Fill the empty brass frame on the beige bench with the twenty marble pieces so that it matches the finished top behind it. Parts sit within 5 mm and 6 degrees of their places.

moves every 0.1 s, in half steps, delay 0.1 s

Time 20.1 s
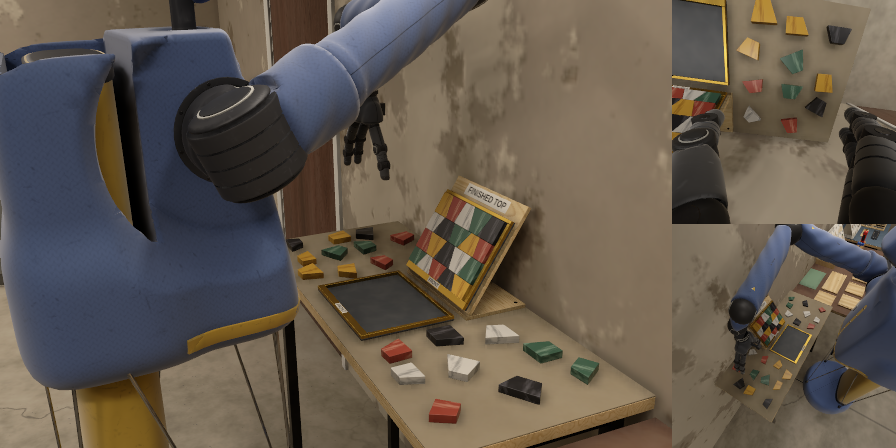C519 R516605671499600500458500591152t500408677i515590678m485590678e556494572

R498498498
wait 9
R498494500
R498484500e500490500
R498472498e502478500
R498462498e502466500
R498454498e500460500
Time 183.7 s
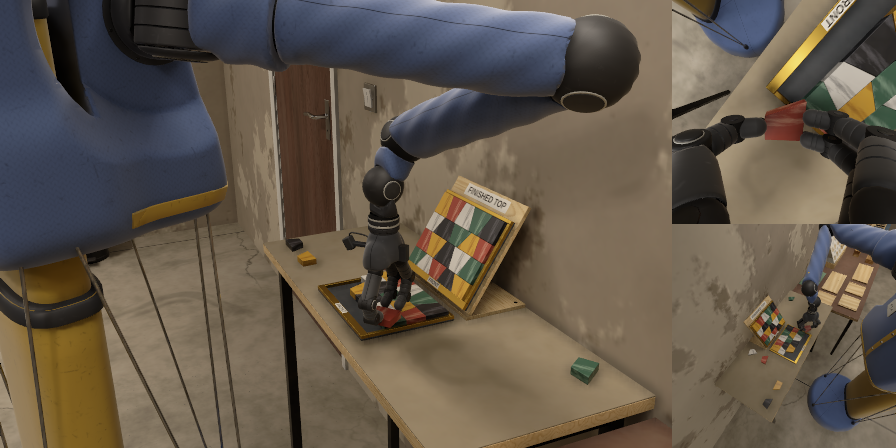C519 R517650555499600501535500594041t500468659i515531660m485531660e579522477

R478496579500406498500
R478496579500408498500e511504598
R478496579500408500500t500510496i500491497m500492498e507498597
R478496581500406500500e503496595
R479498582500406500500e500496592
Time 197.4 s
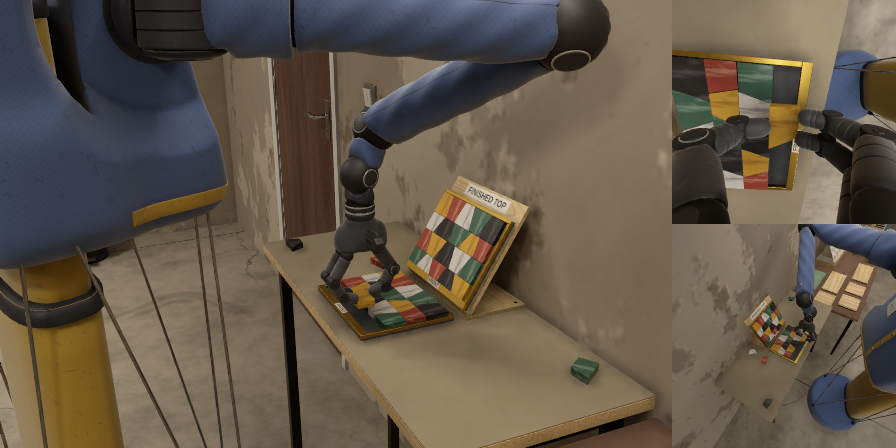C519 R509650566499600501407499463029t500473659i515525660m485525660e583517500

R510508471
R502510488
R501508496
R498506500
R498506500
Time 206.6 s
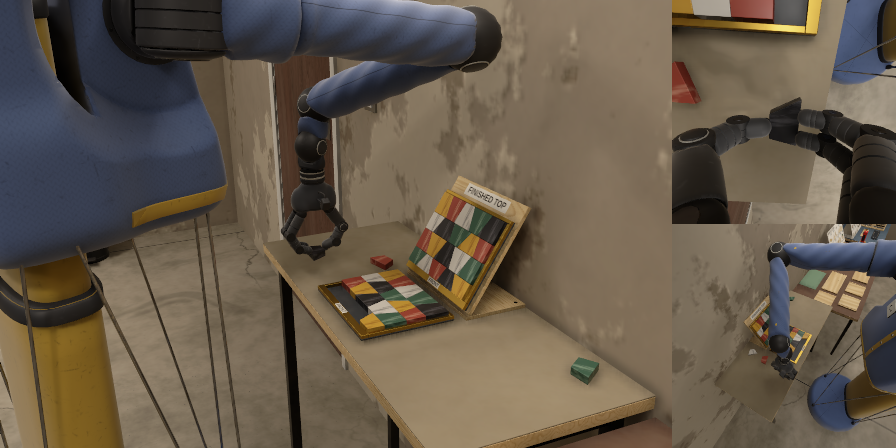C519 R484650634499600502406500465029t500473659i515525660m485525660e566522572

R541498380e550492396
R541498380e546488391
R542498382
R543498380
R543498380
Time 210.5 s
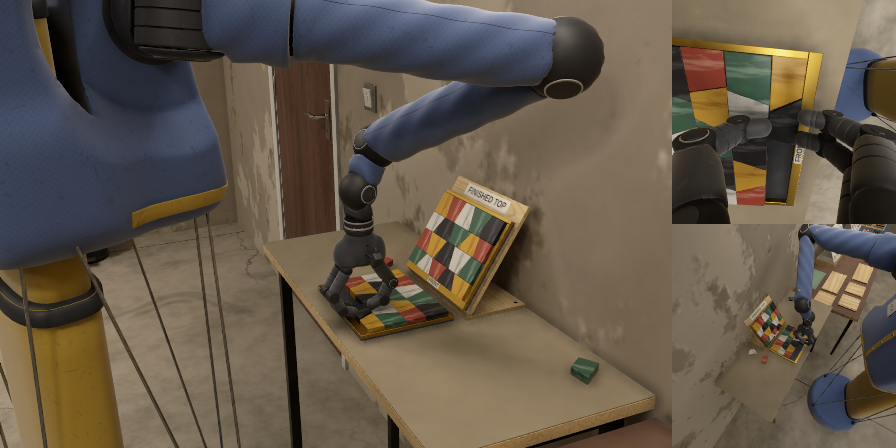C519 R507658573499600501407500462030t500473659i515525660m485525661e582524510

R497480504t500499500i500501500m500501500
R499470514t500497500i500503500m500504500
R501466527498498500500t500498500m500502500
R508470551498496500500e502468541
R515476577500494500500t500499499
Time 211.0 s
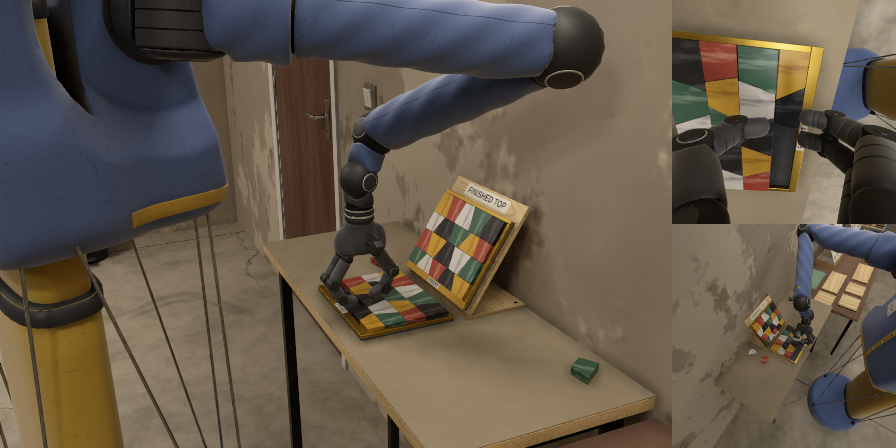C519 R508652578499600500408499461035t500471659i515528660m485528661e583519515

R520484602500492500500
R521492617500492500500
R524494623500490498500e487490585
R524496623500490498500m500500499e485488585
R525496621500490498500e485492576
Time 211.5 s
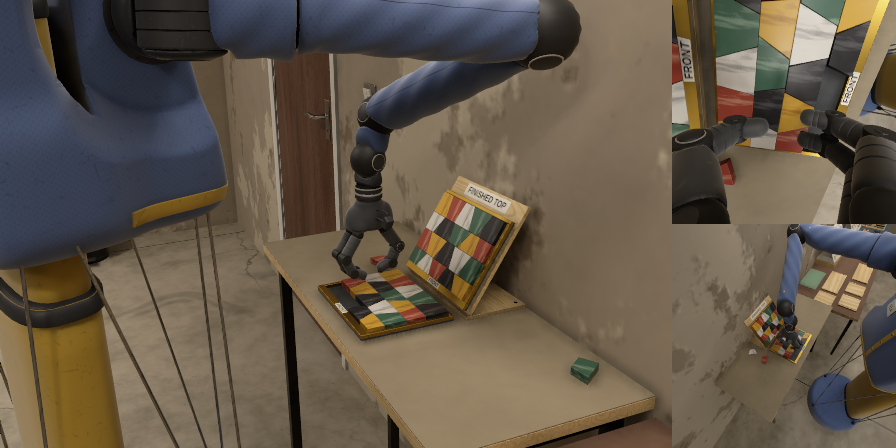C519 R515650609499600500412499453036t500470659i515528660m485528661e580515538

R525496621502492498500e479500575
R525498619502492498500e476496577
R523498617502490500500
R520498602500492500500
R516500583500494498500
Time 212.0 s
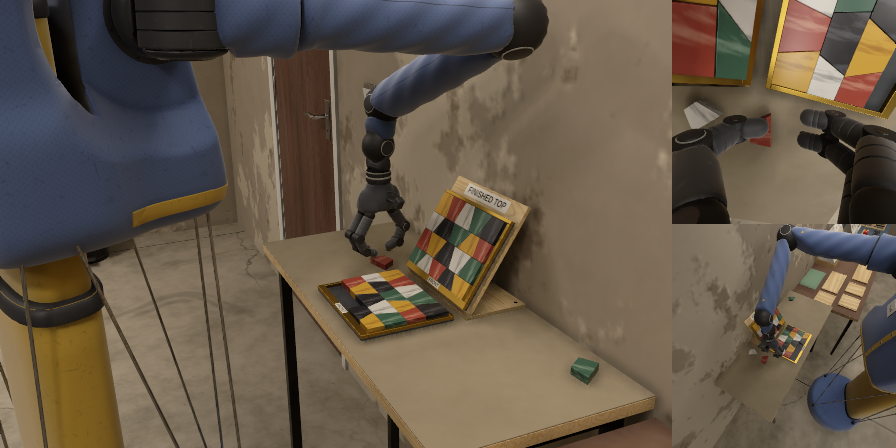C519 R522650640499600499416498446035t500470658i515528660m485528660e573514559

R509506555502496498500
R504510531
R502512513502498498500
R499512504
R498510502
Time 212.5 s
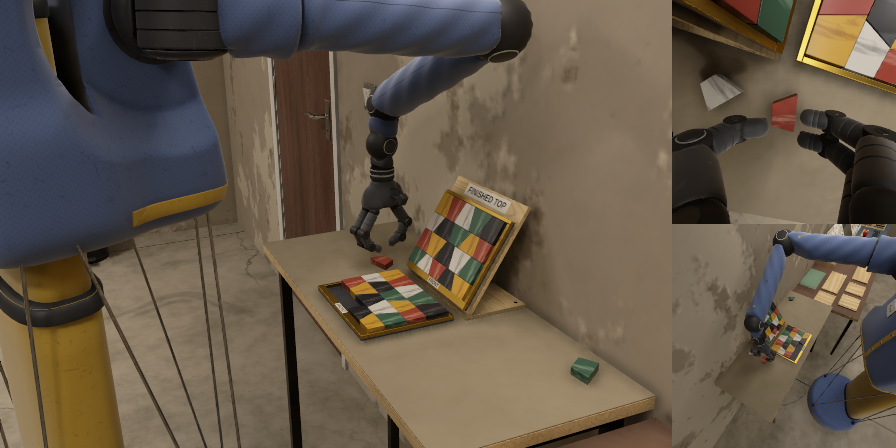C519 R524653648499600500417499444035t500470658i515528660m485528660e571516565

R498506502
R498502500
hold
hold
hold
R498512500
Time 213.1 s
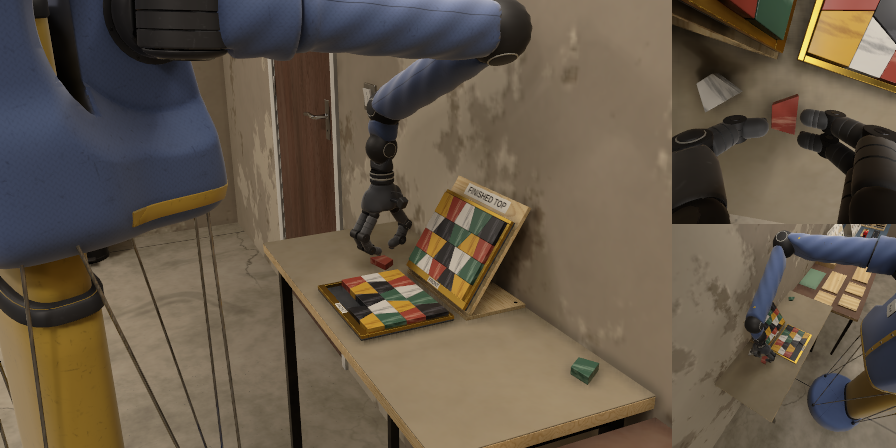C519 R524654648500600500417500444035t500470658i515528660m485528660e570517565

R496526499
R496530499
R498526500t500504500i500496500m500496500
R498518500t500505500i500495500m500495500
R496508501t500505500i500495500
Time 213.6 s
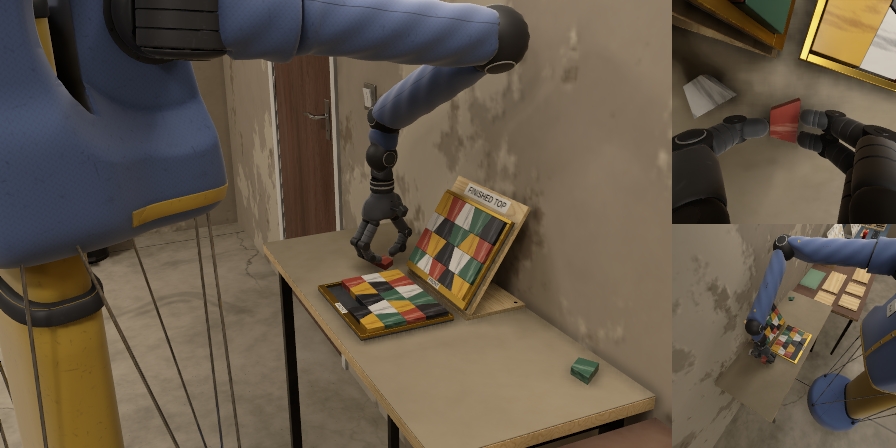C519 R524661648500600500417500444032t500472658i515527660m485526660e569522565

Rt500499500i500499500m500500501
Rt500501499i500498499m500499500
Rt500502498m500498499
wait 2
R498496502
R498490502
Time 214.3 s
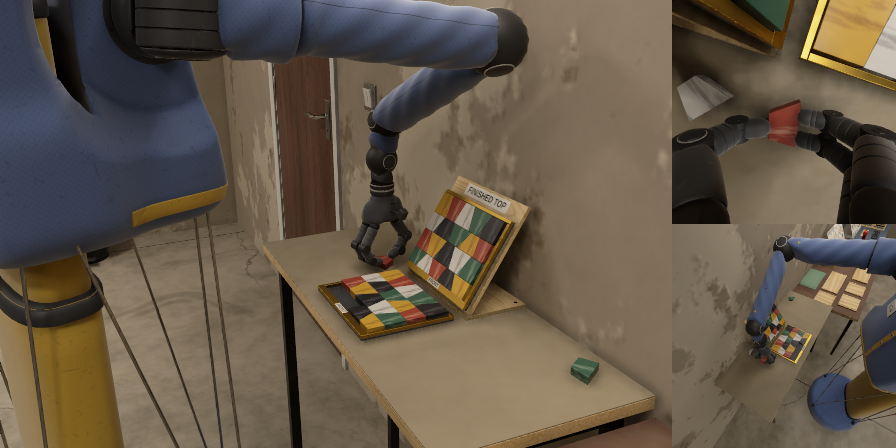C519 R524662648500600500417500444031t500472658i515525660m485525660e569522565

R498478502e502484500
R496468499t500503499i500497499m500497499e505476497
R493460493500490500500t500504499
R489458482500478500500i500496499
R486462467500458500500t500505498m500496499
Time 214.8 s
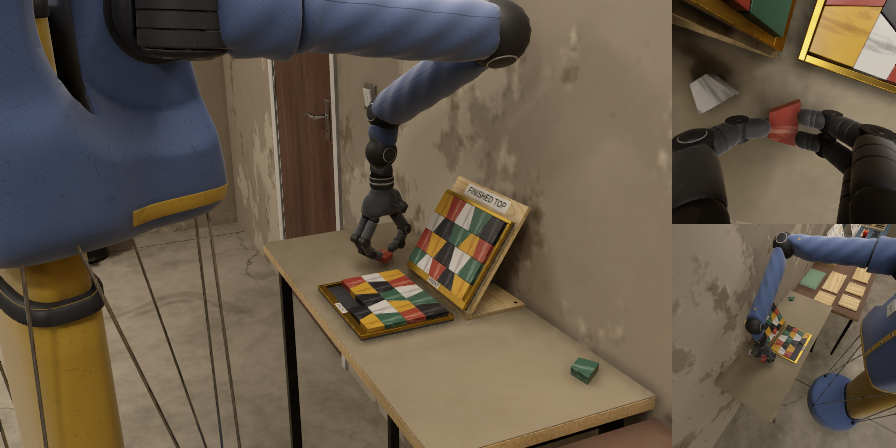C519 R523655647500600501420500440030t500473658i515525660m485525660e571516564

R483472454500438500500t500506498i500495499m500495499
R477484440498418500500i500495498e513462478
R473490429498406500500t500507497i500494498m500494498e510462480
R472494425498402500500e511464478
R472496427500400500500e511470474
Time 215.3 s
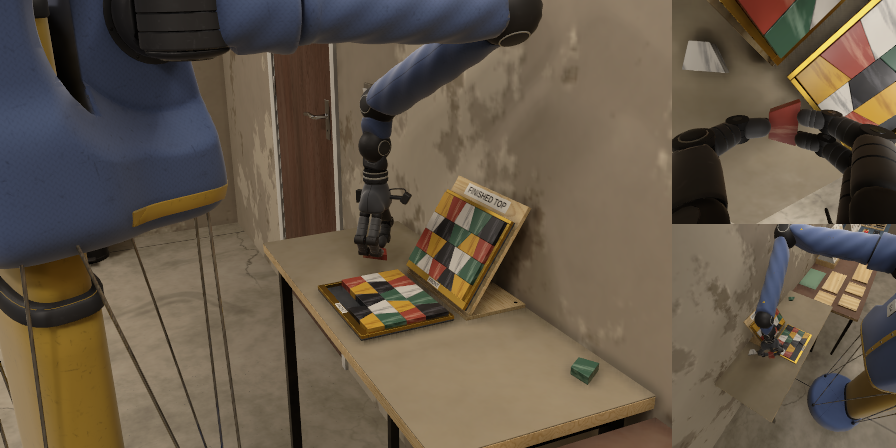C519 R518650632500600501476501403029t500473659i515525660m485525660e574505558

R470498425498400502500
R472496425498400502500
R472498425500400500500e508476479
R472496425500398500500e506474483
R470496427498398500500e506480483
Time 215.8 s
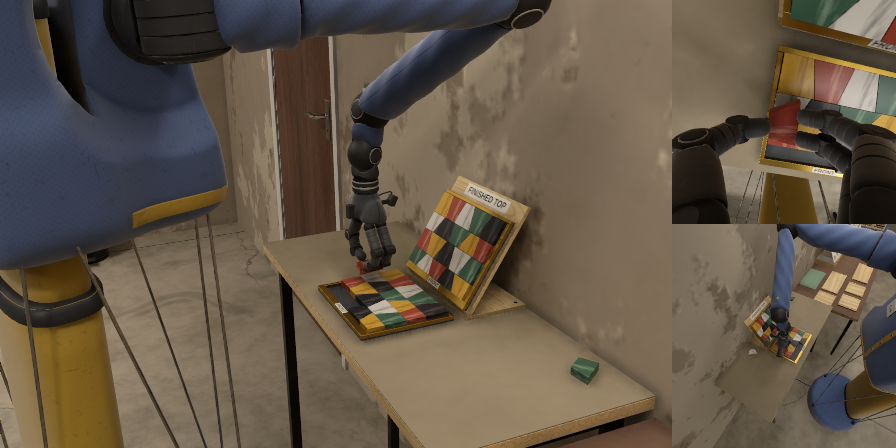C519 R511650612500600501564501423029t500473659i515524660m485525660e576498553

R470500425498400500500e506486481
R472496427498400502500e506482481
R472498427498402502500e510496471
R476498438500416500500e519534445
R480502449500434500500
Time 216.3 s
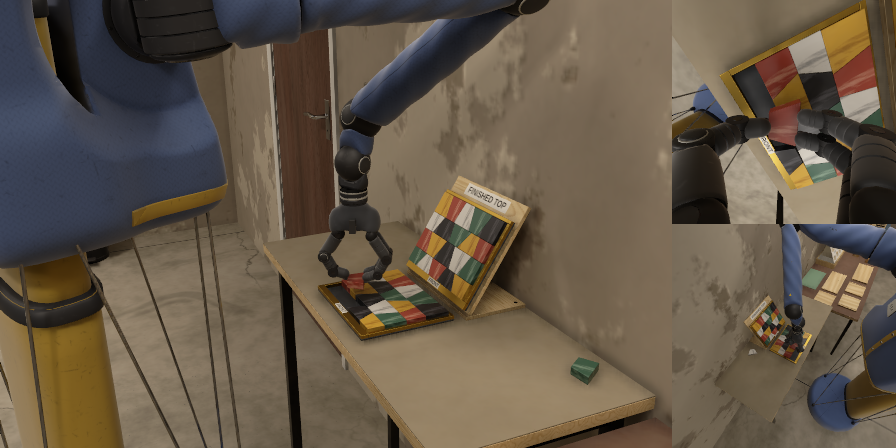C519 R504650592500600500600500504029t500473659i515524660m485525660e578498546

R487508465498454500500e521576427
R491506482498472500500e519578428
R496512489498488500500e511552455
R496510497500496500500
R496506501
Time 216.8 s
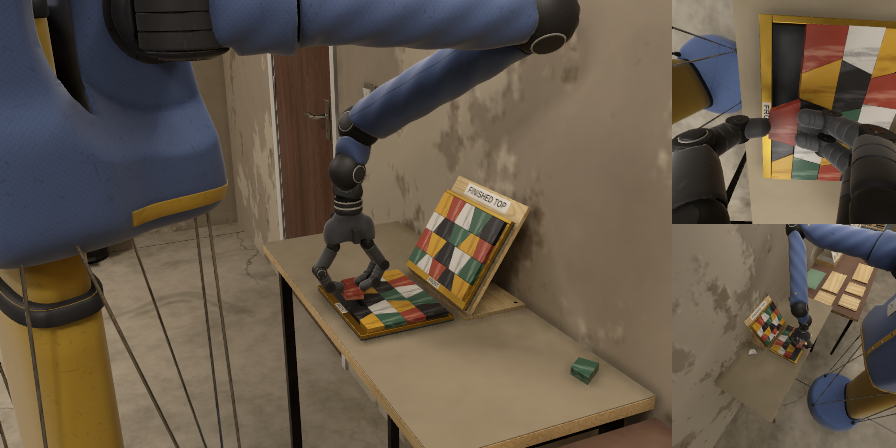C519 R502652585499600500594500535029t500473659i515524660m485525660e581511535

R496504499
R498502500
hold
hold
hold
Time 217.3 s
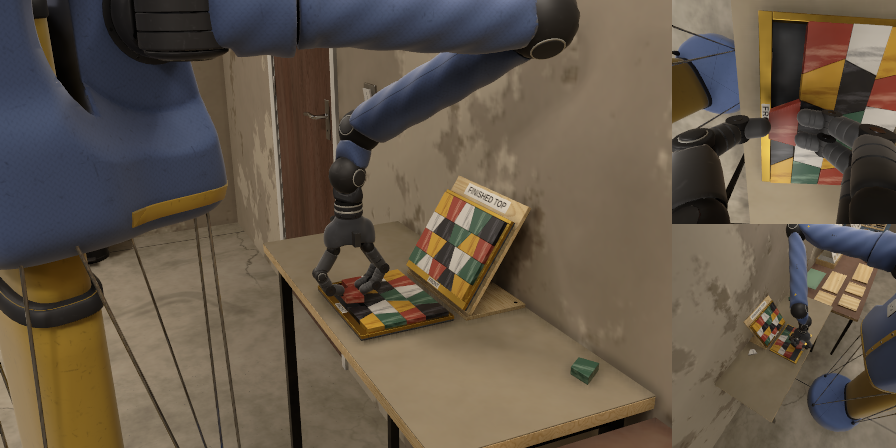C519 R502654585499600500594501534029t500473659i515524660m485525660e581512535

R496506501
R495514503500502498500
R498514502
R500508500
R500506500
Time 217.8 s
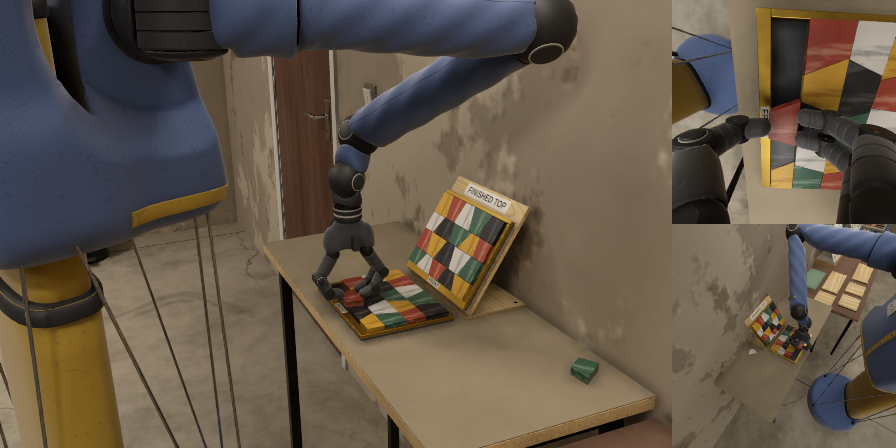C519 R502657586500600500594500533029t500473659i515524660m485525660e580515535

R500506498
R498504500
R498504500
hold
hold
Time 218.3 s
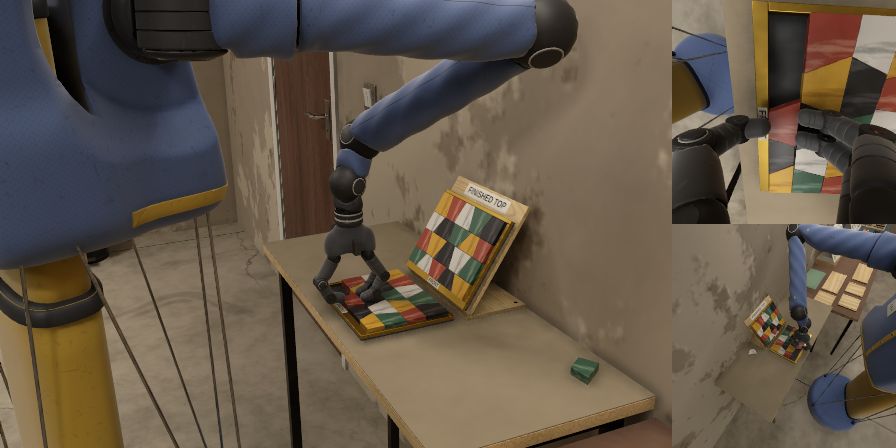C519 R502658585500600501594500533029t500473659i515524660m485524660e580516535

hold
Rt500505498i500496499m500496498
R496496499t500502499i500499499m500498499
R496488499t500499500i500501500m500501500
R498480502500502500500
R502470509500510500500t500498500i500502500m500502500
R507466516498522500500t500498500i500503500m500503500
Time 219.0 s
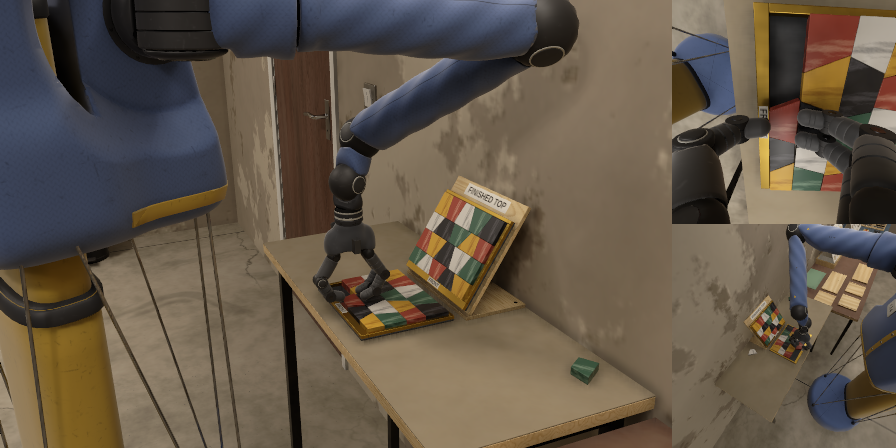C519 R502656586500600501595500532031t500472659i515525660m485525660e581513534

R515470527498542500500i500503500m500503500e502476500
R520478541500560500500e505482497
R530484555500578500500e502492498
R536490564500590500500e499500504
R537494569500596500500e498504508
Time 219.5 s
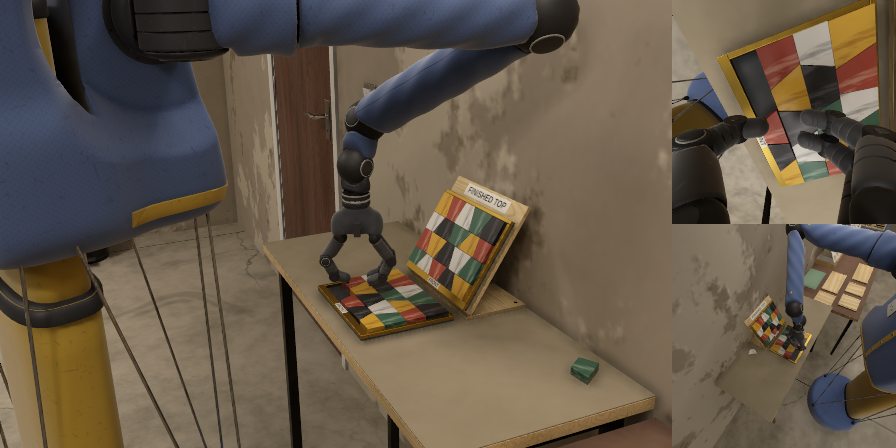C519 R509650596499600500598501480035t500470659i515528660m485528660e580510536

R535498570500598500500
R537498571500598498500
R537498571500596498500
R537498571500596498500e494520517
R537496569500596498500e494516519
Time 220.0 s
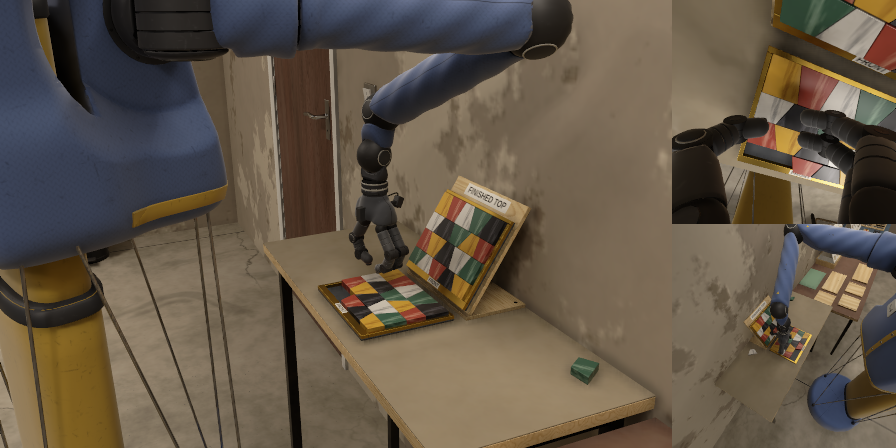C519 R519650615499600500545500411035t500470659i515528660m485528660e579514541

R535496568502596498500e492518521
R535498568502596498500
R538498565500596498500
R538498565500598498500
R536498562500598498500
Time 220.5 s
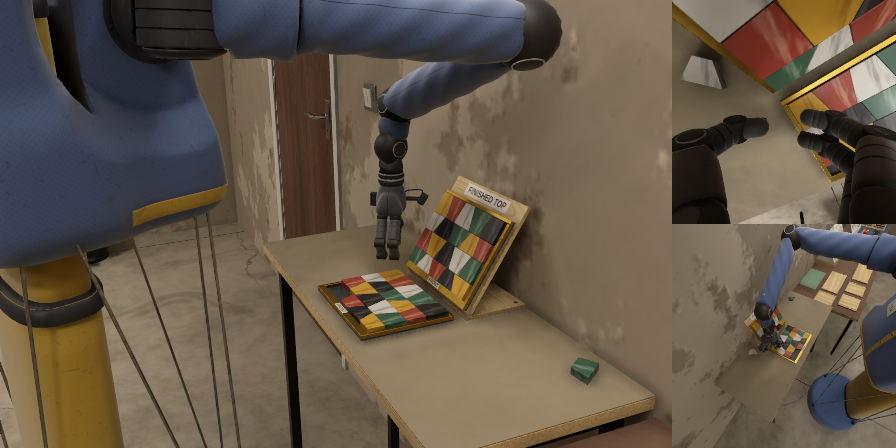C519 R530650633499600500458500409035t500470659i515528660m485528660e577520547

R537496558500598498500e489526522
R538496555500598498500e490524520
R536498552502598498500e491524516
R537498548502598498500
R536498542500596498500
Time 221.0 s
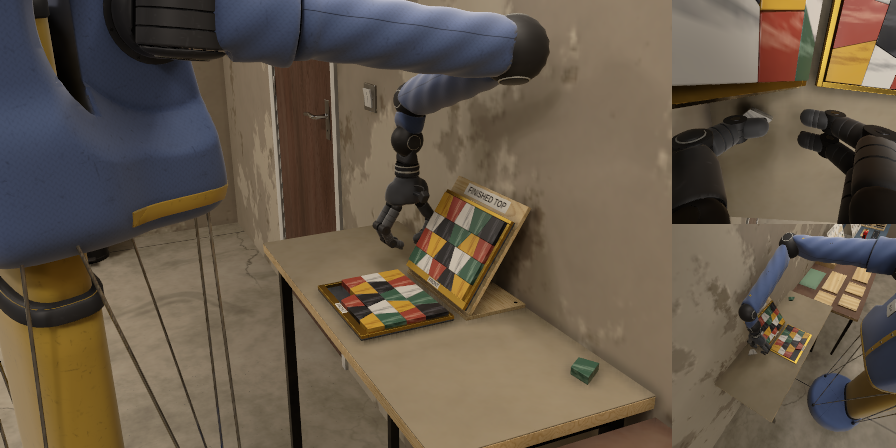C519 R541650648499600500403499477035t500470659i515528660m485528660e574526553

R530500535500584498500e491498527
R523500525500566498500e493488525
R515502515500544498500e495500513
R507510507500528498500
R503512505
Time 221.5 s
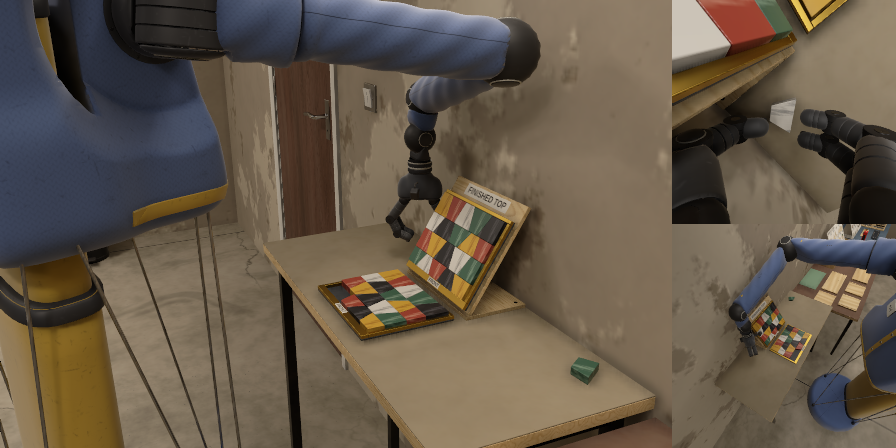C519 R548651655499600500408500538035t500470659i515528660m485528660e572527557

R502510502500504500500
R498508502
R496506501
R496504499
hold
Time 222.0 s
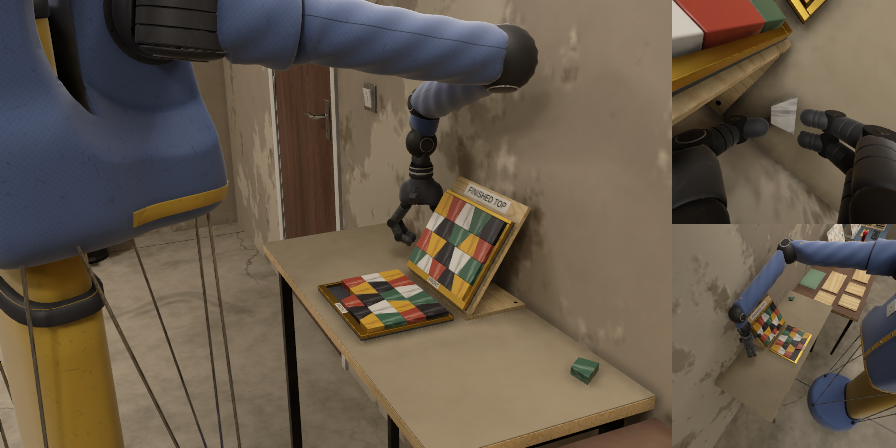C519 R549654655499600500409500542035t500470659i515528660m485528660e572529557

hold
hold
R498512500
R498526500502500498500
R498530500
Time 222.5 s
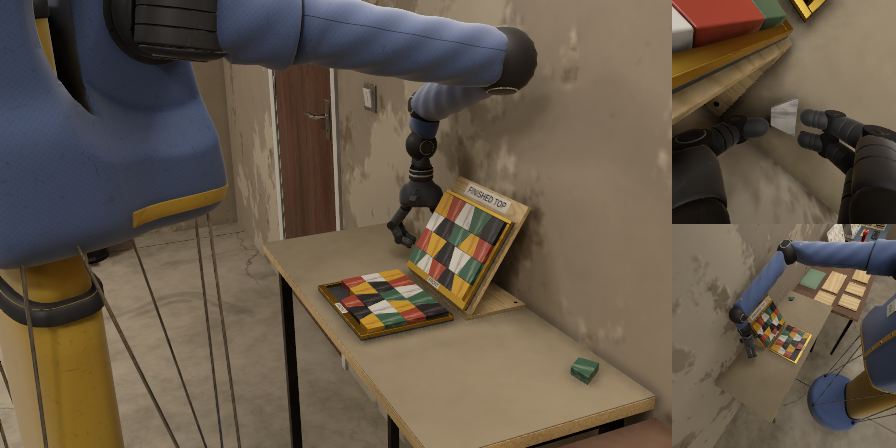C519 R549657655500600500409500542035t500470659i515528660m485528660e571531557

R498524500t500506500i500495500m500496500
R498516500500500500500t500507500m500495500
R498508500i500495500m500495500
Rt500499499i500499500m500499500
Rt500502498i500497499m500498499
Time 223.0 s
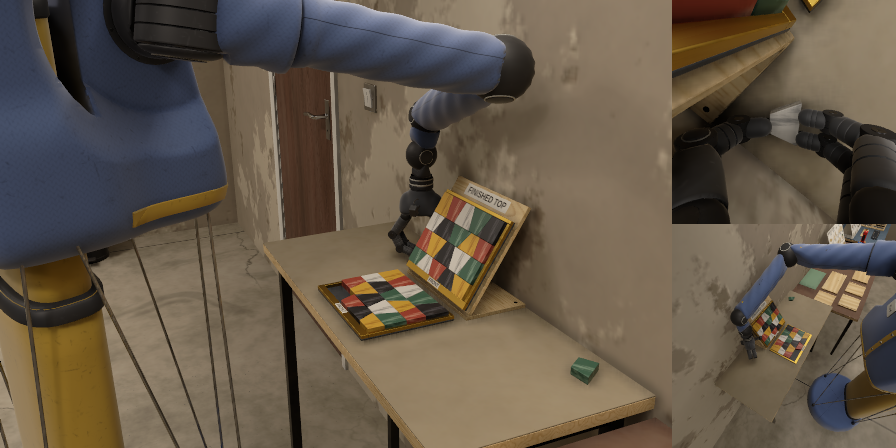C519 R549661655500600501409500542030t500474660i515526661m485526661e571533557

hold
hold
R498496500
R498490500
R498480500t500503498i500497499m500498499
R494468499
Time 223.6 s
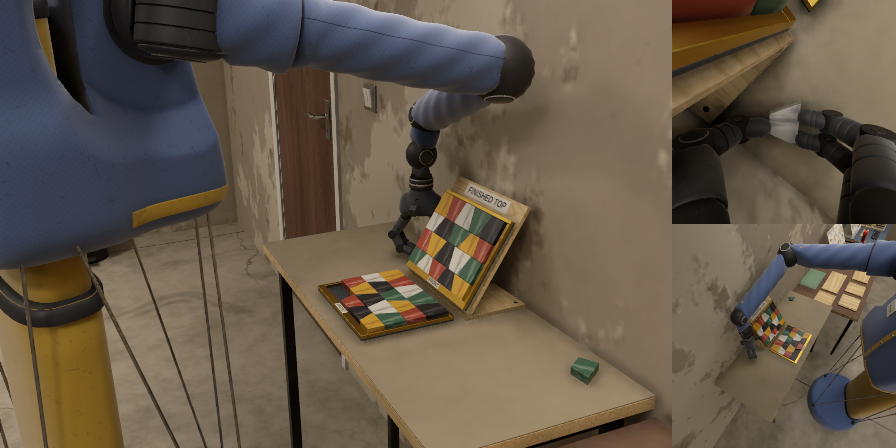C519 R549661655500600501409500542030t500473659i515525660m485525660e571533557

R484460499500492500500t500504498i500496499m500497499
R471456500500482500500t500505498i500496498m500496499
R448462494498468500500i500495498e500474510
R427474479498456500500t500506498e500478510
R410484451500450500500t500507497i500494498m500495498e506486493
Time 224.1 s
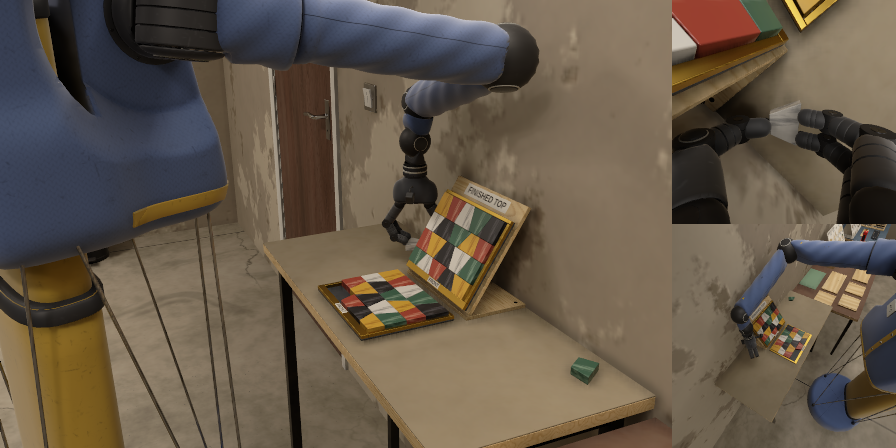C519 R541651654500600501403500525030t500473659i515525660m485525660e572526558

R405490424500452500500e515490468
R410494402500460500500e517496456
R418498390498468502500e516504452
R425498387498474502500e517508444
R432498384498476502500e515508444
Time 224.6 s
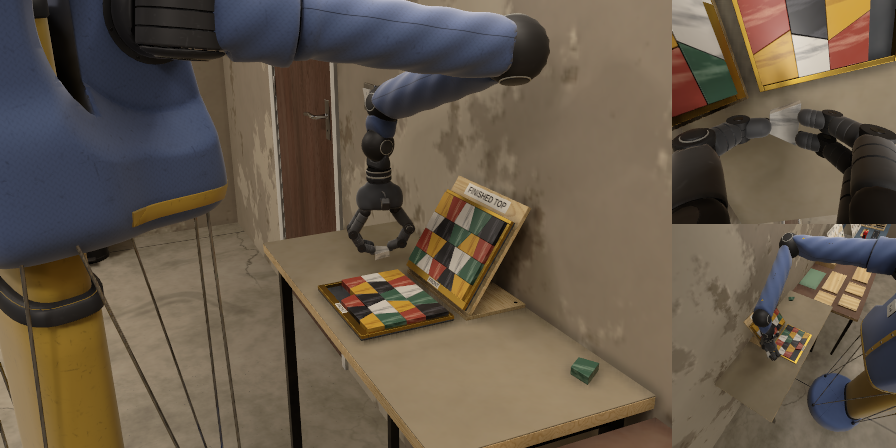C519 R518650631500600501401501488029t500473659i515525661m485525660e576525547

R432500382498478502500e513510445
R433500387498480502500e513512447
R442502401498482502500e509514455
R452502423498486502500e505514466
R468504449498490500500e502514478
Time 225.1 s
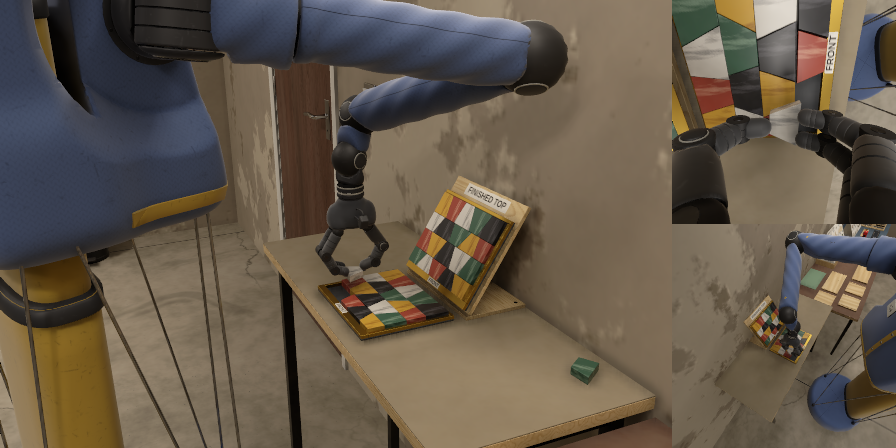C519 R502650602500600501405500469029t500473659i515525661m485525660e578528536

R477508471498492500500e502510488
R488510487
R495508495
R496508497
R496506499
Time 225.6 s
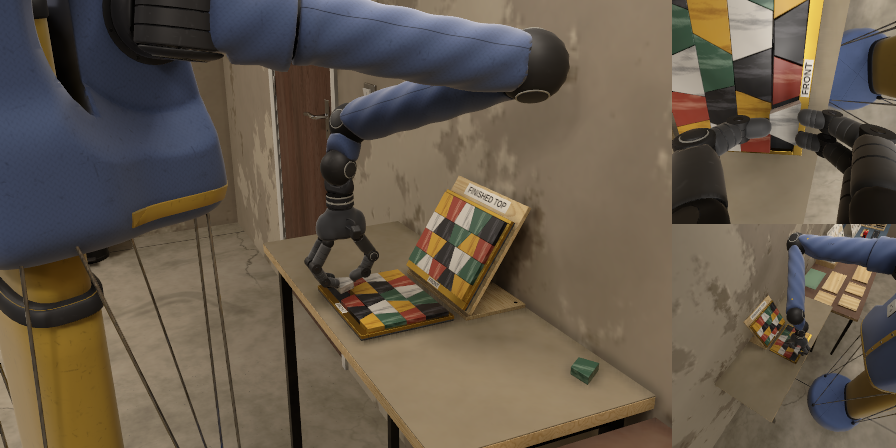C519 R498653596500600500406500465029t500473659i515525661m485525660e578530535

hold
hold
hold
R498508502
R500516502500502500500
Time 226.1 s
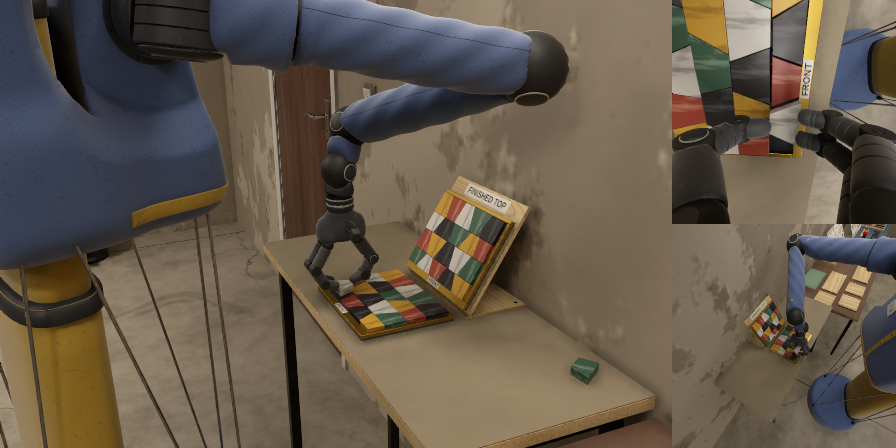C519 R498654596500600500406500465029t500473659i515525661m485525660e578531535

R500514502
R500508502
R498506500
R498506498
R498506498
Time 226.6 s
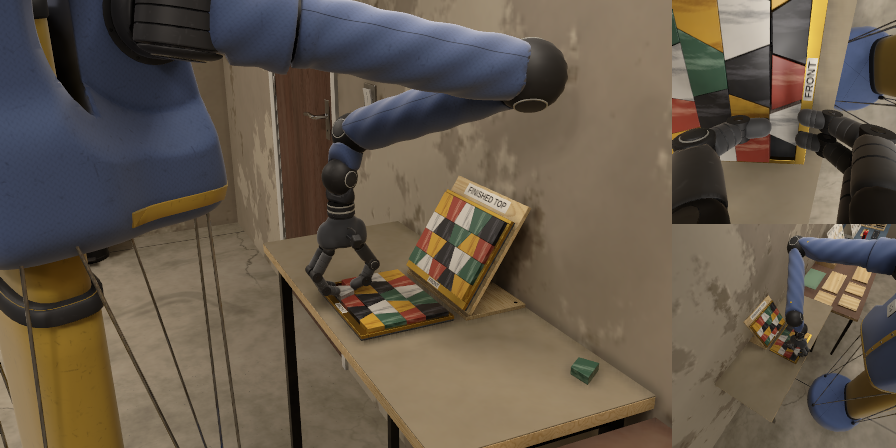C519 R498658596500600500406500466029t500473659i515525661m485525660e578534534

R498504500
R498502500
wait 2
R496498499t500505498i500495498m500496498
R496496499t500502499i500498499m500499499
R498490500t500499500i500501500m500501500
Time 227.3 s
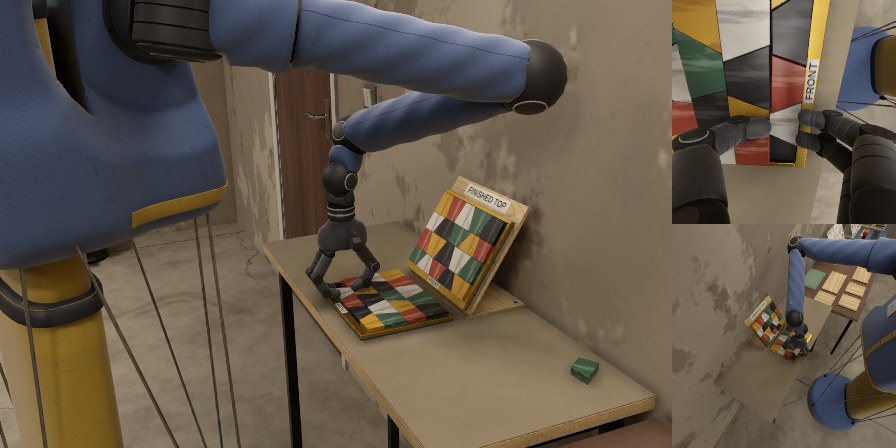C519 R498658596500600500406500466029t500473659i515525661m485525660e577534534

R500480500
R507470493500504500500t500498500i500502500m500502500
R518466481500506500500t500497500i500503500m500503500
R540470465500512500500m500502500e519468428
R563476451500518500500e521466396
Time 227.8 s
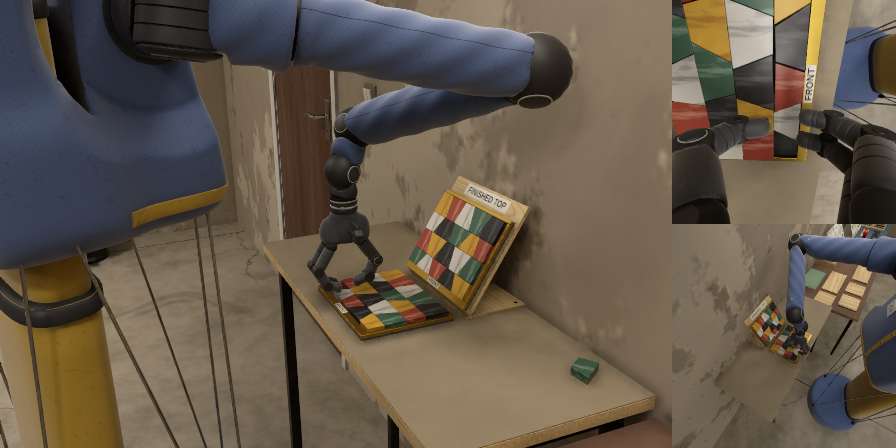C519 R502653594500600501405500469034t500471659i515528661m485528660e580529526

R582484435500522500500i500500499e517470367
R592490427500526500500e510474351
R599494422500528500500e501474345
R599496422500528500500e492476349
R597498424500528500500e484478358
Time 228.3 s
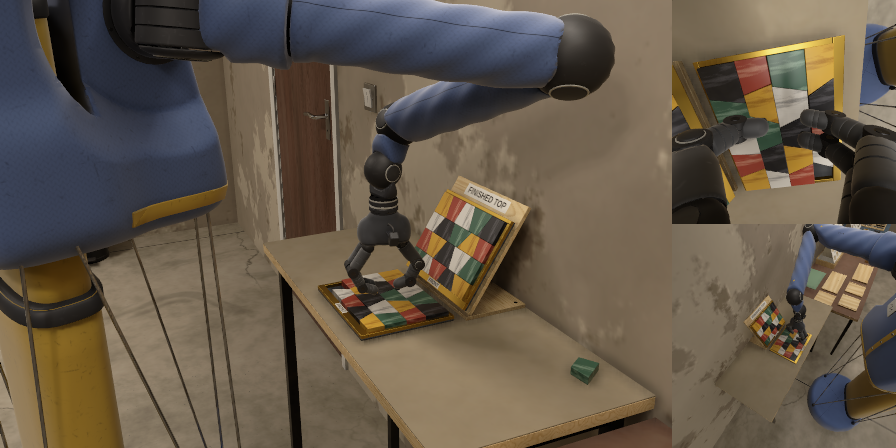C519 R526650575500600501400500491036t500470659i515528660m485528660e582521489

R599498424498528500500e479478369
R599496424498528500500e476474377
R599496424500528498500e469480381
R599496424500526498500e467480391
R599498422500528498500
